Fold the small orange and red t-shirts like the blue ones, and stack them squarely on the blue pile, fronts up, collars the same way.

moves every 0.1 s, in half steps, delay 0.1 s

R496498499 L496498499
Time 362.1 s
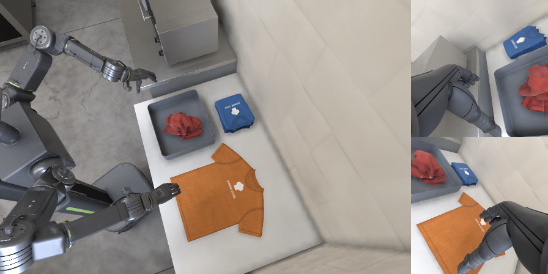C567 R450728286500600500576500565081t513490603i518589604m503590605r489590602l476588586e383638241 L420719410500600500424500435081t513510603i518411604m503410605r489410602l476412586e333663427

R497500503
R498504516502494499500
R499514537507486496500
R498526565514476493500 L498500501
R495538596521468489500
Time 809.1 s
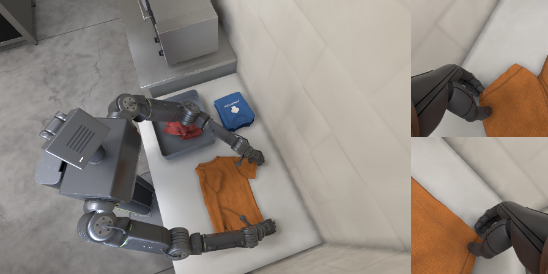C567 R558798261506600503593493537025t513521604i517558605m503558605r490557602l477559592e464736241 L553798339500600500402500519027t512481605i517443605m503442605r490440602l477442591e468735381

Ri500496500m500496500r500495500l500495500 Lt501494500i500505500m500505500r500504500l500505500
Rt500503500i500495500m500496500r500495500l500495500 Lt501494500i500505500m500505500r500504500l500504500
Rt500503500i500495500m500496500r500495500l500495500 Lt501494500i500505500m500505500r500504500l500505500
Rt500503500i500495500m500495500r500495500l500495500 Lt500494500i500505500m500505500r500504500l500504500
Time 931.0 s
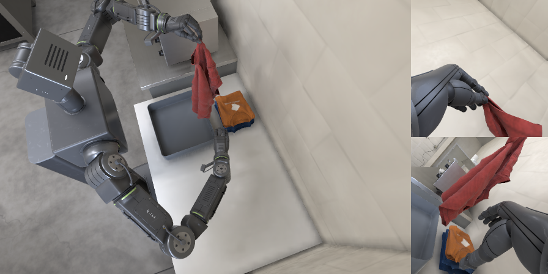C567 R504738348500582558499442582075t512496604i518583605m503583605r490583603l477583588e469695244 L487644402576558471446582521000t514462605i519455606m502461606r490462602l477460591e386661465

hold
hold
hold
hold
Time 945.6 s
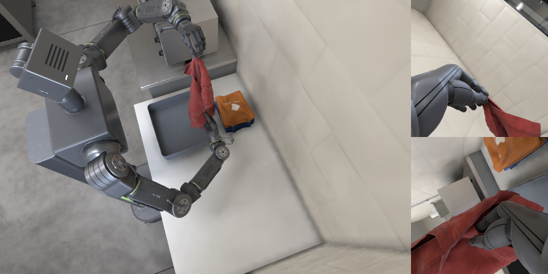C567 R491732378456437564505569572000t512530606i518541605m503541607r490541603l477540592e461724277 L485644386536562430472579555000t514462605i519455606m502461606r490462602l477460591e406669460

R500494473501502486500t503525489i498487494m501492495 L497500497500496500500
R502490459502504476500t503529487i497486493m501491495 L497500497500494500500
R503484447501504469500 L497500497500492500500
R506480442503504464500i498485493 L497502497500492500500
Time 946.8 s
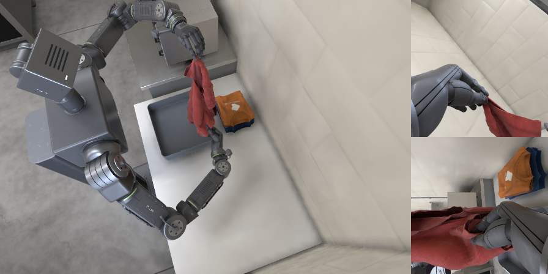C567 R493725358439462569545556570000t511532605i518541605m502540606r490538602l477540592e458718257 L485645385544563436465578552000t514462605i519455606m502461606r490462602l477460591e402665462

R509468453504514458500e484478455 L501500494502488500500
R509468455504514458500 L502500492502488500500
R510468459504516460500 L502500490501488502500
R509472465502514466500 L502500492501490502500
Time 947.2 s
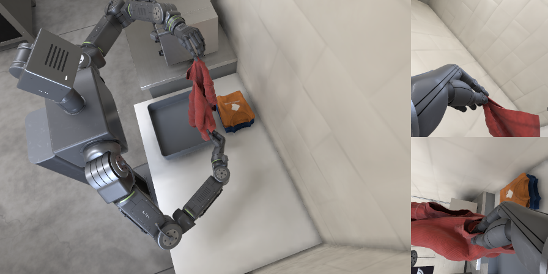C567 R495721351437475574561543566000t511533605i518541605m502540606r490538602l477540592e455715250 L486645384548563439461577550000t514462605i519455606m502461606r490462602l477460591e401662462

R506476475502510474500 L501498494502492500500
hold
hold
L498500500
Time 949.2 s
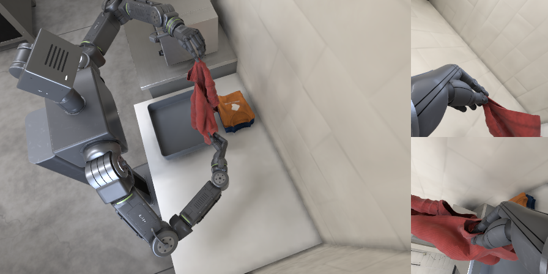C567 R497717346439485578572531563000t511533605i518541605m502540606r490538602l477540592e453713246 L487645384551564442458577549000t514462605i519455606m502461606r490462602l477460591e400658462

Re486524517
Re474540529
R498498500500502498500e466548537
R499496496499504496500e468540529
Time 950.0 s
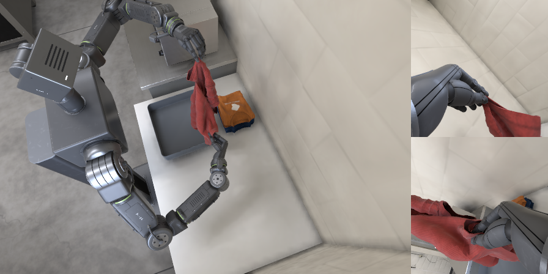C567 R497716345441489580575528560000t511533605i518541605m502540606r490538602l477540592e446721250 L487645384551564443457577548000t514462605i519455606m502461606r490462602l477460591e400658463

R508476467493522471500 L501500494502492500500e496474499
R510476467493522469500 L504500493502492500500e499470498
R511474466493524469500 L504500493500492500500e499466496
R511476466495522470500 L504500493500492500500e501468494
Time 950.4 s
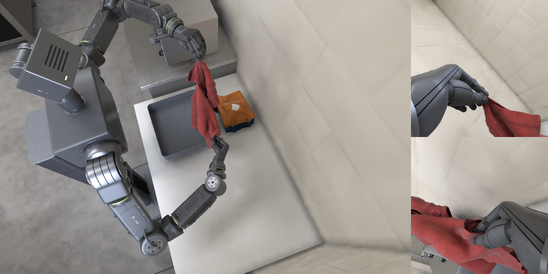C567 R499713341449500586585518550000t511533605i518541605m502540606r490538602l477540592e443718245 L488645383553565445455576547000t514462605i519455606m502461606r490462602l477460591e399654462

R511474464495522470500 L506500491502492500500
R513474464493522469500 L507500489502492500500
R515474463493524469500 L509500490502492500500
R515474463493524469500 L509500488501492502500
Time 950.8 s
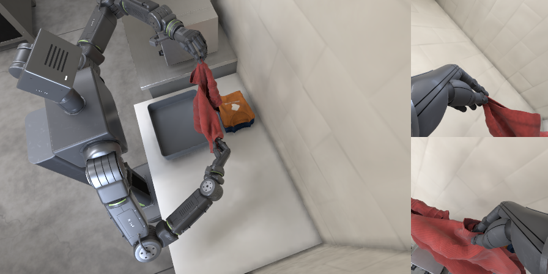C567 R502710336461510592592505539000t511533605i518541605m502540606r490538602l477540592e439716241 L489646382555565448453576546000t514462605i519455606m502461606r490462602l477460591e399649462

R515476463495522470500 L509498488
R517476463495522470500 L509500488502494500500e511474490
R517476463495522472500 L511500488500492500500e515486491
R520474462493524469500 L512500486502492500500
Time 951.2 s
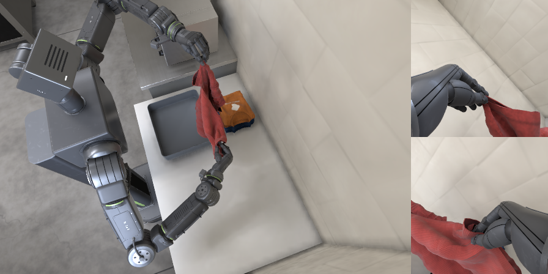C567 R505707330475519595596491527000t511533605i518541605m502540606r490538602l477540592e435714238 L491646380556566450451575544000t514462605i519455606m502461606r490462602l477460591e400644460

R520474460493524469500 L512500484500492500500
R520474460493524469500 L512500484500492500500
R522474460493522469500 L514500485500492500500
R522474460493522469500 L514500485500492500500
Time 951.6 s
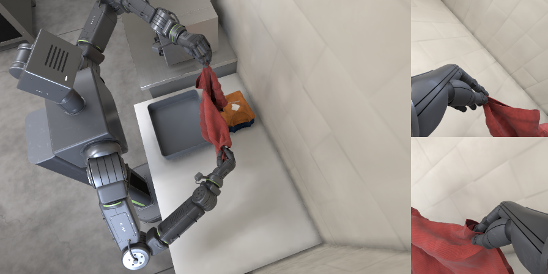C567 R509703324491526596596476515000t511533605i518541605m502540606r490538602l477540592e431714236 L493646378557567452449575543000t514462605i519455606m502461606r490462602l477460591e403644459

R524474461493522469500 L514500485500492500500
R526474461493524469500 L514500485500492500500
R526474461493522471500 L514500483500492500500
R526474461488520472500 L514500483500492500500
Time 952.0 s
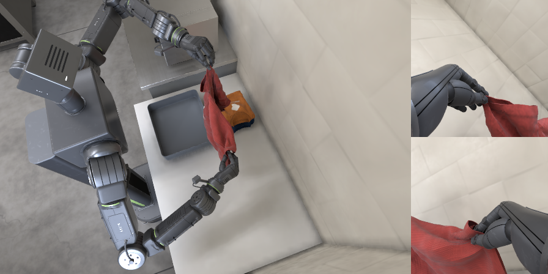C567 R514700318507530595592462505000t511533605i518541605m502540606r490538602l477540592e428714236 L496646376559567455447574541000t514462605i519455606m502461606r490462602l477460591e407647458

R528472462483518475500 L515502481500492500500
R530472460477516478500 L517502480502490500500
R531470458472514479500 L520502478502490500500
R533470457470512480500e521460472 L520502476502488500500
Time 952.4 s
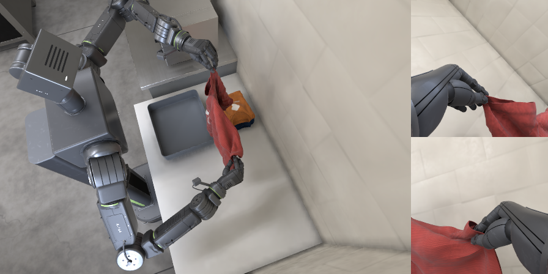C567 R520695311522537590585448500000t511533605i518541605m502540606r490538602l477540592e429712234 L500647372561567458445574538000t514462605i519455606m502461606r490462602l477460591e414650456

R534470455470512480500e523462475 L523502475500488500500
R536470455470512480500e522464477 L523502473500488500500
R536470455470512480500 L526504469500488500500
R536468453470512480500 L528504468500488500500
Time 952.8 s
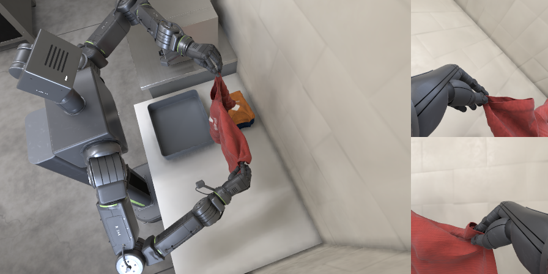C567 R526691303532548582580440504000t511533605i518541605m502540606r490538602l477540592e432706230 L504648368563568462442573535000t514462605i519455606m502461606r490462602l477460591e420652452

R539468450470514480500 L529504466500488500500
R539470450470514480500 L531504464500490500500
R541468448470514480500 L532504462500490500500
R541470448470512480500 L534506463500490500500e545498460
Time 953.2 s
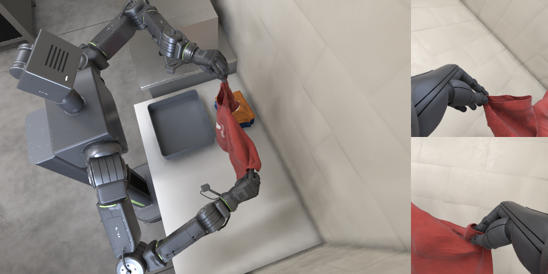C567 R532688296541556572574434509000t511533605i518541605m502540606r490538602l477540592e435703229 L509648364565568466440573532000t514462605i519455606m502461606r490462602l477460591e426653448

R541468448470512480500 L534506461500488500500e546498456
R541470448470512480500 L536506462502488500500e544498455
R542468446470512480500 L537506460502488500500
R542468446470512480500 L537506460500490500500
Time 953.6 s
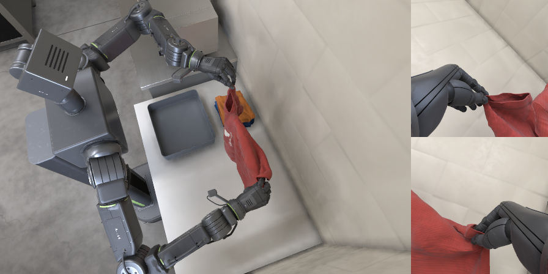C567 R539683288551561560568428515000t511533605i518541605m502540606r490538602l477540592e438698226 L515649358566569470438573529000t514462605i519455606m502461606r490462602l477460591e433653441

R542470446472512481500 L537506460500490500500
R541470448472512481500 L535506459500490500500
R541472450474512481500 L534506461500490500500
R533476457477510484500 L529504466500490500500e530490452
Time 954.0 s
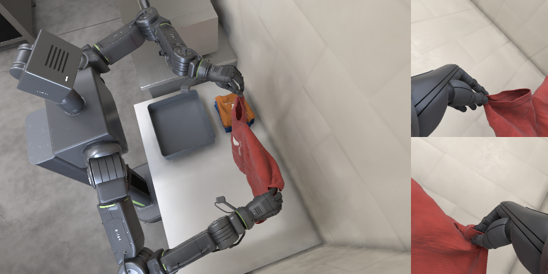C567 R547679279561564547562425523000t511533605i518541605m502540606r490538602l477540592e441693225 L521651351567569474436572526000t514462605i519455606m502461606r490462602l477460591e440654434

R527480465482508487500 L523502475e522484462
R515486479487506493500 L512500484
L503500495500498500500
hold
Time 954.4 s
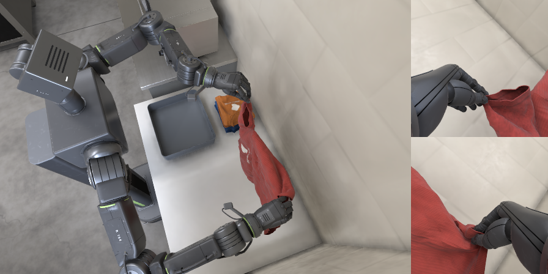C567 R552676272567564537557423528000t511533605i518541605m502540606r490538602l477540592e443689224 L526652347568569477435572523000t514462605i519455606m502461606r490462602l477460591e444652428

L496498501
hold
R496498501
hold
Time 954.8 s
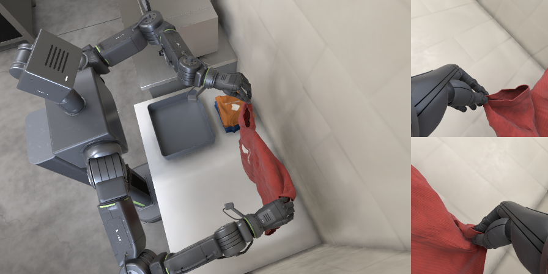C567 R553676272568564535557423529000t511533605i518541605m501541606r490538602l477540592e444689224 L526652346568569477434572523000t514462605i519455606m502461606r490462602l477460591e444652427

hold
R495498503 L495498505
R493496504
hold
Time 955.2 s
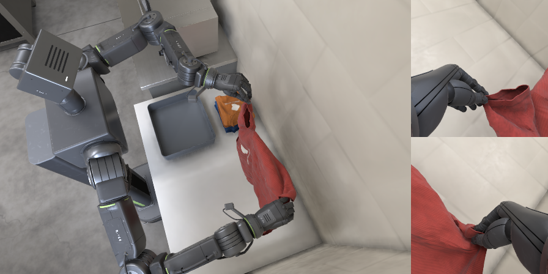C567 R553676272568564535557423529000t511533605i518541605m501541606r490538602l477540592e444689224 L526652346568569477434572523000t514462605i519455606m502461606r490462602l477460591e444652427

hold
hold
hold
hold
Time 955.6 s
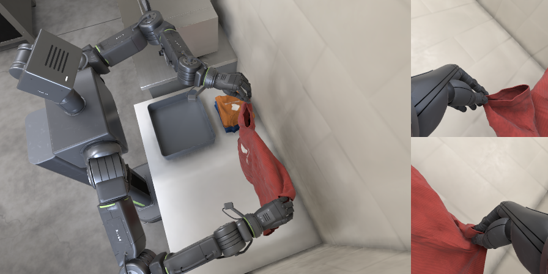C567 R552676272568564535557423529000t511534605i518542605m501541606r490538602l477540592e444689224 L526652347568569477434572523000t514462605i519455606m502461606r490462602l477460591e444652427

hold
hold
hold
hold
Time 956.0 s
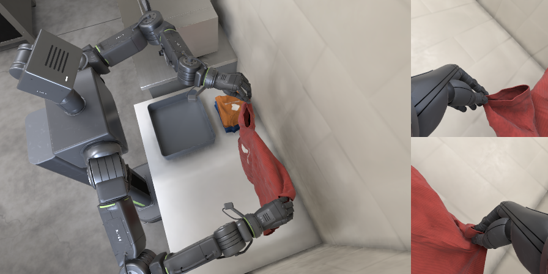C567 R552676272568564535557423529000t511534605i518542605m501541606r490538602l477540592e444689224 L526652346568569477434572523000t514462605i519455606m502461606r490462602l477460591e444652427

hold
hold
hold
hold
hold
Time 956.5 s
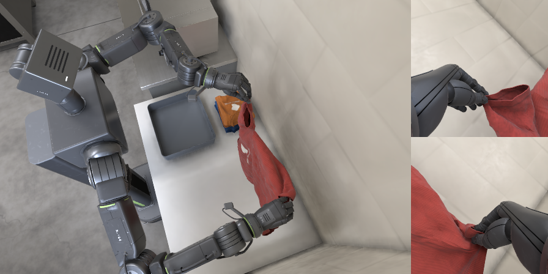C567 R552676272568564535557423529000t511534605i518542605m501541606r490538602l477540592e444689224 L526652346568569477434572523000t514462605i519455606m502461606r490462602l477460591e444652427

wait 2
R498498501 L498498501
R502500500498500501500 L501500502501500502500
R510502500497500505500 L510506502503500505500
R521506499493498513500 L518512502504498509500
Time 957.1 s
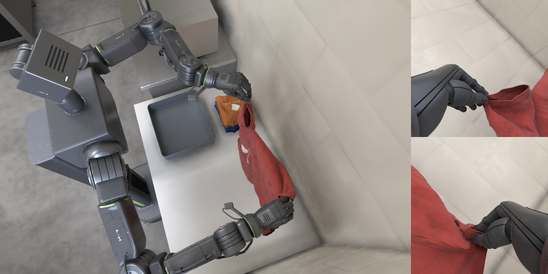C567 R553676272568564535557423529000t511534605i518542605m501541606r490538602l477540592e444689224 L526652347568570477434572523000t514462605i519455606m502461606r490462602l477460591e444652427

R529510499492498517500 L528518503503498513500
R535512498489498520500 L533522502504498516500
R537514499489498520500 L535524500504498516500
R537514499488498522500 L535524500506496516500
